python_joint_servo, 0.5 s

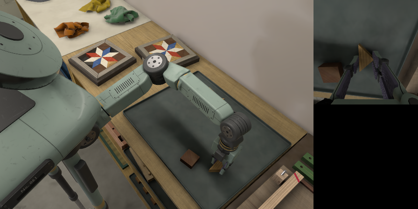R joints 16 108 88 95 72 90 -100, 446 -474 42, 0 0 -100, -19 -98 0, 33. Torso joints 609. Base. Camera -35 -512 882, 54 36 -76, 55 -83 -1
arm.servo_j([0.275, 1.878, 1.543, 1.664, 1.260, 1.571, -1.750])
arm.gripper.move(0.033)
torso.move(0.609)
base.move(0.000, 0.000, 0.000)

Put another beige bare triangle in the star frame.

arm.servo_j([0.212, 1.943, 1.462, 1.675, 1.186, 1.635, -1.726])
arm.gripper.move(0.000)
